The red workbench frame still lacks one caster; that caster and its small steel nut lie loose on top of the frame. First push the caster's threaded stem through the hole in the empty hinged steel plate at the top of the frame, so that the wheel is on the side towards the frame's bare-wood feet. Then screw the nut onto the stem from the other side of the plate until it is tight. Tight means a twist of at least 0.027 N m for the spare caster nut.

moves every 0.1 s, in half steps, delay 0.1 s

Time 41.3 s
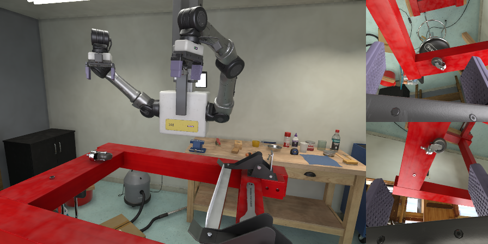C512 R406500489502599487598501520094e377483567 L503498428492600499436494423094e553480490

hold
B500500505
B500500519
B500500537
B500500553
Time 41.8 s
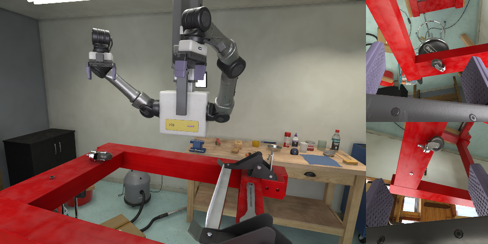C512 R410500486503599487597501523094e378483564 L509498428492600499439494421094e555480491

B500500562
B500500564
B500500559
B500500548
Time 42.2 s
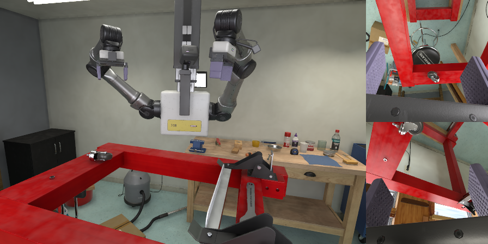C512 R429500470505599487592501540094e383483542 L537498431492600497454494411094e569480501

B500500532
B500500514
hold
hold
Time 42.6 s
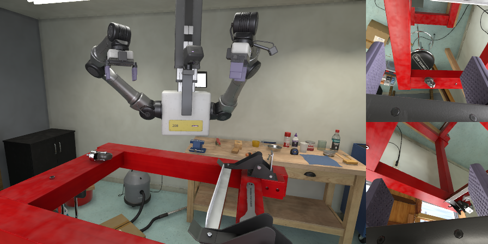C512 R438500464506599488588501548094e387483530 L549498434492600497461494408094e577480508

hold
hold
hold
L495506497505496509500
L483518492514486527500
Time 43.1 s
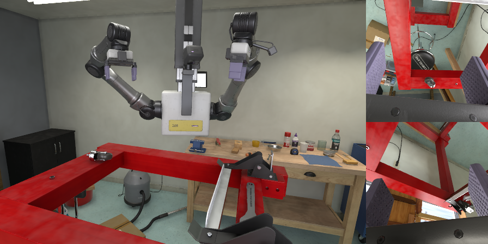C512 R437500464506599488588501547094e387483530 L548498434492600497461494408094e577480508

L476528486525472547500
L477528483534464557500
L483522484537466554500
L493512488529476540500
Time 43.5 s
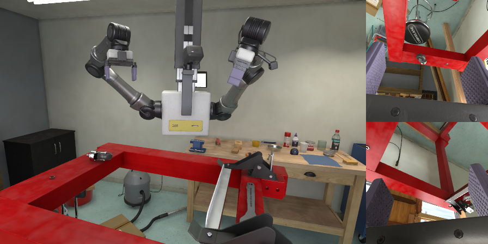C512 R437500464506599488588501547094e387483530 L544502431463592509479501402094e581488502

L496506493514490521500
L499502498504498507500
hold
hold
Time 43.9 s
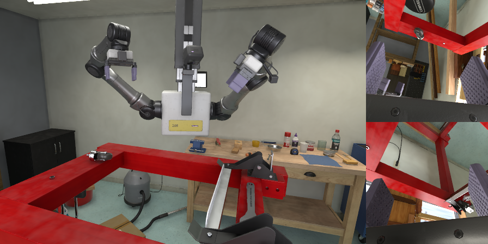C512 R437500464506599488588501547094e387483530 L543504430445582516488511401094e584493498

hold
hold
R498502507504494499500e499498504
R496506516509486495500e497496513
R492508525512478493500e495494520
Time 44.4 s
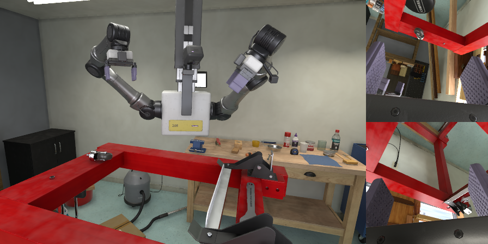C512 R437501465507599490587499550094e387483531 L543504430445582516488511401094e584493498

R490508532516472490500e495492526
R488508540520466482500e492490533
R485506545520462476500e492490539
R484502550518458468500e489490544
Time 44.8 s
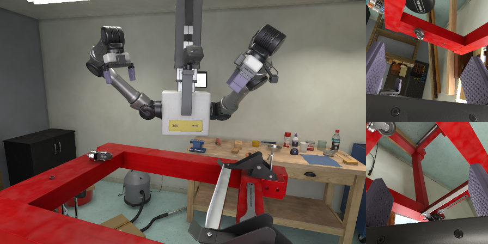C512 R435503473518598505572483567094e386481536 L543504430445582516488511401094e584494498

R485496552514456459500e488492547
R482490550508458452500e487494551
R482484548503462448500e487496551 L500500500
R483480544498466445500e489498551
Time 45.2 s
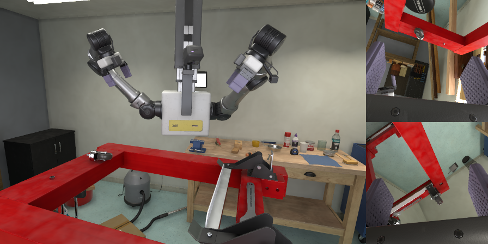C512 R431501484543587523539459582094e383479546 L543504430445582516488511401094e584493498

R481476538491470442500e490500546
R480474532485476444500e489502544
R480474526482482449500e490504540
R483476521482486457500e492504533
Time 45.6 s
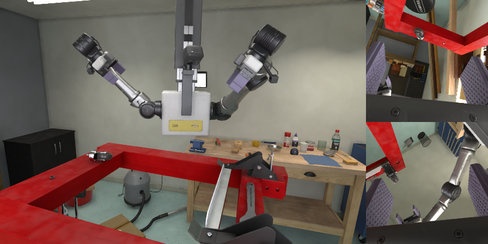C512 R427496491570566528503457590094e380479557 L543504430445582516488511401094e584493498

R486480516485490467500e494504524
R488486509487494476500e494502518
R493492506494498485500e497502511
R497496503e499500504
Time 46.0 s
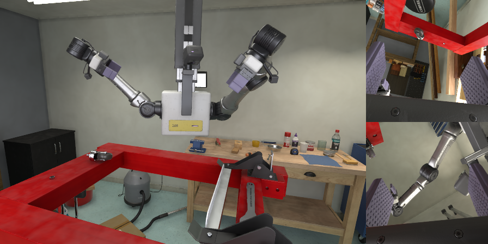C512 R424492494582551527489468594094e379480562 L543504430445582516488511401094e584493498

hold
hold
hold
R500510494498500501472 L495502505505492503468
R499518488497502503500e487514491 L492506508508482508500
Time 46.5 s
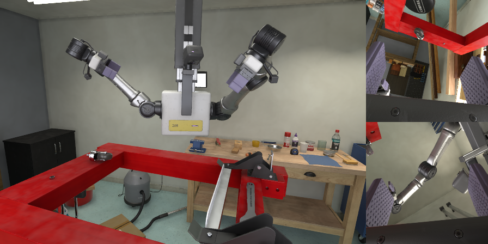C512 R424492495582550527489468594094e379480563 L543504430445582516488511401094e584493498

R497526482497504505500e480522487 L487508514512472513500e557498520
R498532478495504505500e486518485 L484510519517466516500e565498526
R497538474496504507500 L481512522520460520500e565494532
R496544470494506508500 L479514522522456521500
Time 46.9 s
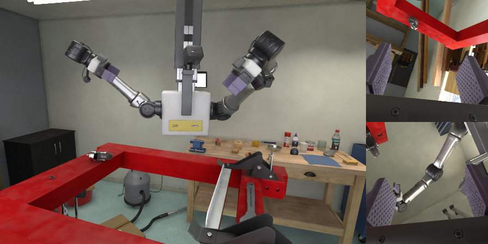C512 R423497491581553524491470595082e376484560 L540506432435576512505520402076e594493502

R496552464492508510500 L479514522522456521500
R496554462492508510500 L481512522522456521500
R495556460492508510500 L481514522522454521500
R494558460492508510500e502500477 L481516522522454521500
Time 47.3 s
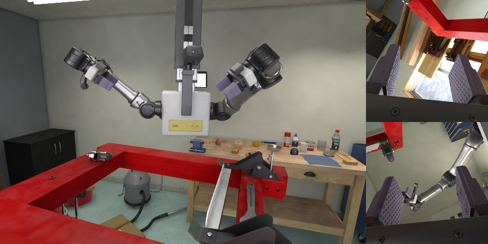C512 R423508484579559517498475597066e376485557 L536509437423564500532538413062e607491510

R493560458492508510500e506498476 L481514522523454523500
R495560458493508512500 L483514521523454523500
R495558460493508512500 L483514521522456521500e521480540
R495556460490508511500 L482514519522456521500
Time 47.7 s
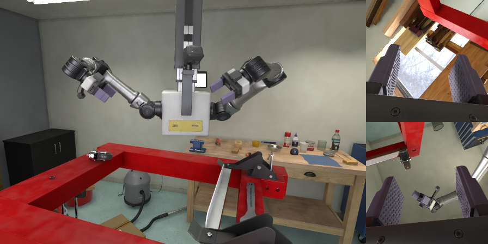C512 R421521475575566510505480598066e376485551 L531512442417552481550558436062e615489518

R493558458490508511500 L484516519522454521500
R493558458492508510500 L483516521522454521500
R495556460492508510500 L483514521522456519500
R496554462492508510500 L485516521522456519500
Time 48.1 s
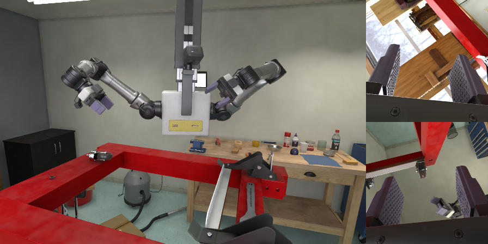C512 R420533466569572501512487598066e377487545 L528516446419544461557575465062e617484526

R495550464492506510500e509500473 L485516521522454521500
R496546468494506510500e511500472 L485516521522454521500
R496542470494506508500e508502475 L485516521522456519500
R495538472494506508500 L487518520520458520500
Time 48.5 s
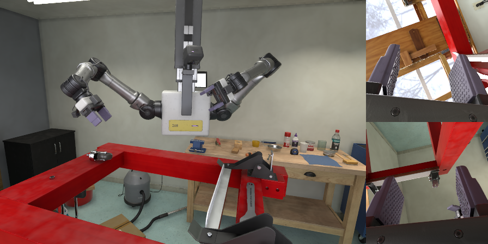C512 R419544458564577494518492598066e378487539 L524519451429540442550586497062e612475533

R495534474496506507500 L489516520519460518500
R496530478495504505500 L490516517519462516500
R497526482495504505500 L492512515514468515500e469482508
R498524484497504505500 L493512512512474513500e485494500
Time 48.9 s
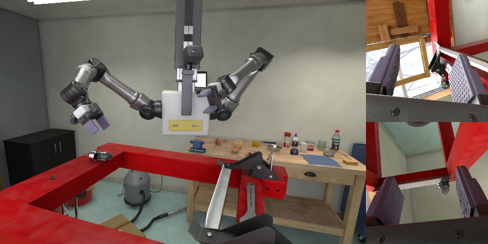C512 R419552453560579489521497598066e379488534 L522523455443540429535591524062e603468537

R498520486499504502500 L494508510511482510500e489496497
R499514488497502503500 L496506507508486506500e491496498
R498508494 L497504505
R500504500500500500500
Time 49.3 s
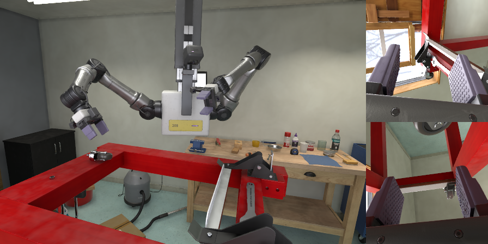C512 R418556450557581486524500597066e380489531 L521525457451542423523591535062e600466537

R500500500 L500500500500500500500
hold
R498502501
R488514503501500504500
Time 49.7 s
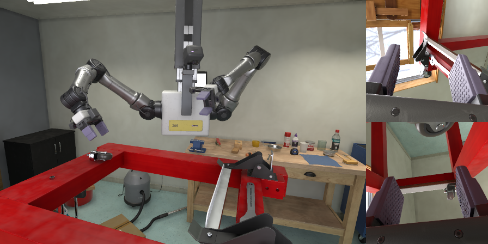C512 R418556449557581486524500597066e380490531 L521525457452542423522591536062e600467537

R475530507502500506500
R463544510502502508500
R457554511503502510500
R461560510503500510500
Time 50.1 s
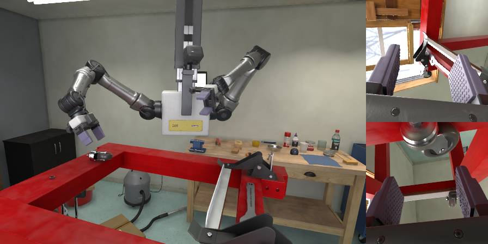C512 R412564451553584487525500597066e379491531 L521525457452542423522591536062e600467537

R469562506502500508500e496516486
R482558503502500506500
R494548502
R502538501501500502500
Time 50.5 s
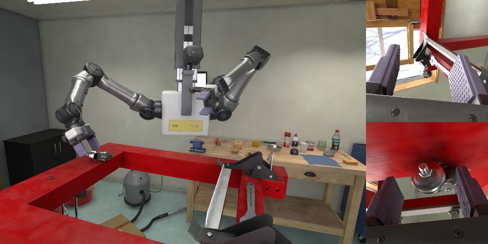C512 R407576452549586488524500597066e377495529 L521525457452542423522591536062e600467537

R504528499
hold
R500504500
hold
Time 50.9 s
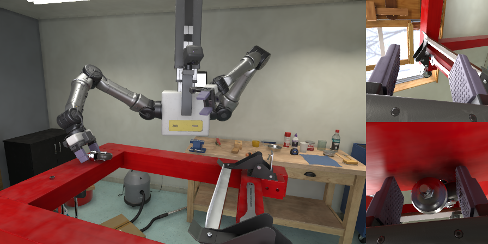C512 R407581452549587488524500597066e377498526 L521525457452542423522591536062e600467537

hold
R500500500500500500460
R500500500500500500460
R500500500500500500460
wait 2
R500500500500500500460
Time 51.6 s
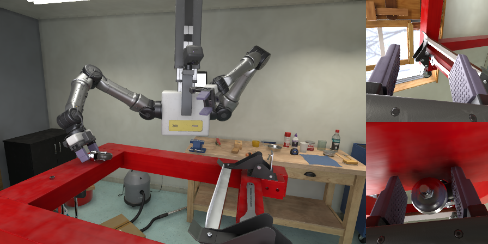C512 R407581452549587488524500597052e377498526 L521525457452542423522591536062e600467537

R500500500500500500460
R500500500500500500490
R500488500500500500490
R500466500500500500490
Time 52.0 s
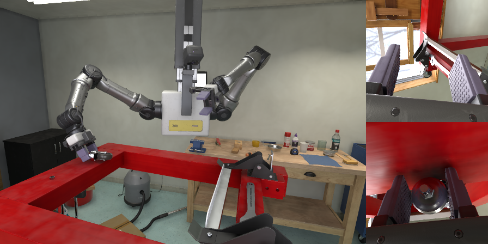C512 R407581452549587488524500597044e377498526 L521525457452542423522591536062e600467537

R501440504
R504416515
R509412535e511450555
R513422555e508450568
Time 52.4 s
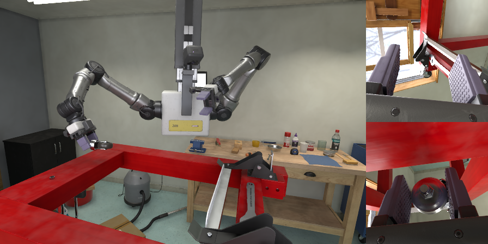C512 R408567455548587488525500597044e378492532 L521525457452542423522591536062e600467537

R515436562e505460571
R516448560e503470565
R513460550e499482556
R510470539e490498546
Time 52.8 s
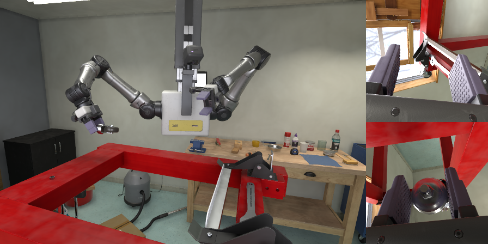C512 R411554467548587488525500597044e379483546 L521525457452542423522591536062e600467537

R506480523e485508531
R503492512
R501498502
hold
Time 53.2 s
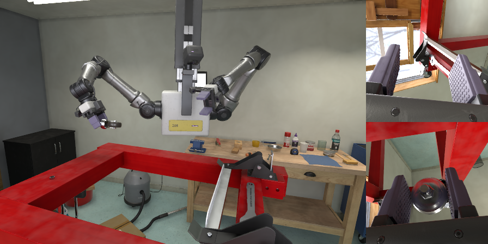C512 R412551472548587488524500597044e377483553 L521525457452542423522591536062e600467537

hold
R498498501
R496498501499502498500
R490496503499506498500
R485494504501510498500e492508515
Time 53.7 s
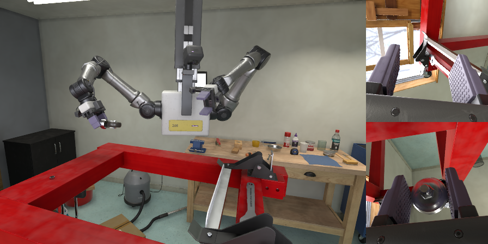C512 R411551472549586487526500597044e377483553 L521525457452542423522591536062e600467537

R477492506503512497500e484514519
R471494508503514495500e480520524
R468496511502518493500e477524529
R468498511504522493500e473532532
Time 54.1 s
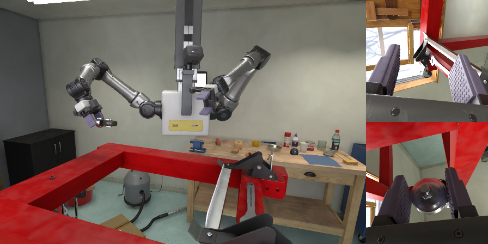C512 R406550473549585484535497594044e374486557 L521525457452542423522591536062e600467537

R468500511506524490500e467542532
R469506508505524488500e460556529
R478510504505522488500e457568524
R489514499506518490500e457578516
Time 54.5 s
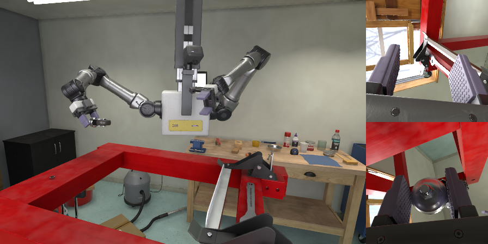C512 R399551475552582478550491586044e367495564 L521525457452542423522591536062e600467537

R498512494504514491500e458584507
R504512493502510491500e462590498
R510510489502508491500e466596490
R515510488502506491500e472600481
